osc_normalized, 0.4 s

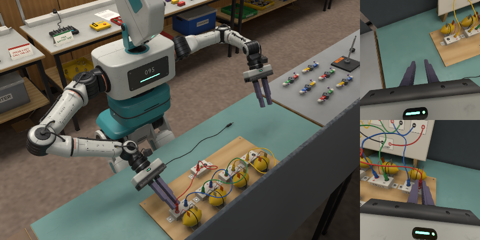R 562 -213 70, 86 14 -49, 15 -99 -1, 11. L 451 417 153, 55 -11 -83, -20 -98 0, 30. Base. Camera 1144 -639 1035, -61 49 -63, 64 77 -2

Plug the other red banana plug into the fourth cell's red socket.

[-0.002, 0.000, -0.107, -0.002, 0.021, 0.000, 1.00, 0.000, 0.000, 0.000, 0.000, 0.000, 0.000, 0.53, 0.000, 0.000, 0.000]
